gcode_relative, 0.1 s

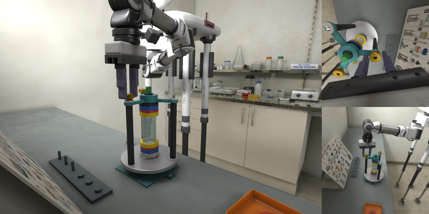R 755 370 239, 1 -1 -100, 98 21 1, 36. Base. Camera 1073 735 302, -76 -62 -20, -63 78 0

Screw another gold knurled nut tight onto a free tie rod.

G91 G1 X0.1 Y-0.4 Z0.2 A-0.2 B0.1 C12.3 S35.9
